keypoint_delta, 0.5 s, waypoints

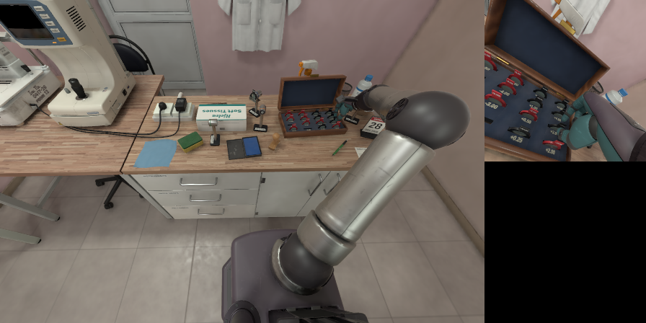R 441 545 646, -1 100 9, 5 -9 99, 5, tips 14 33 124, 15 62 125, 7 44 72, -10 40 63, -22 41 56. Base. Head -3 54. Camera 607, 0 81 58, 100 0 0

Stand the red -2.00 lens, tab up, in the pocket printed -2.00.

R477475498501500505500500496t501502500i500497500m499500503r500500503l500498503 B500500500
